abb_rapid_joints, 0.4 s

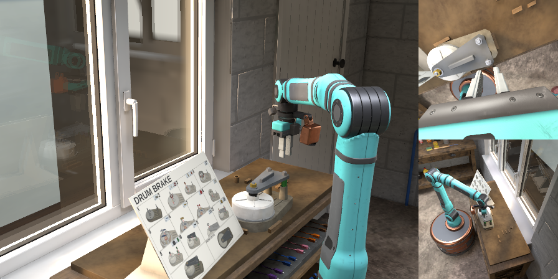R joints 45 -8 110 0 78 145, 420 -357 939, 0 0 -100, -17 -99 0, 25. Base. Camera -388 1252 1564, 55 -78 -31, -82 -58 1
MoveAbsJ [44.8,-8.3,110.4,-0.1,78.0,144.9], vmax, fine, tool0;
g_MoveTo 25.0;
Set_base [0.0,0.0,0.0];

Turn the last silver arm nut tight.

Stop;
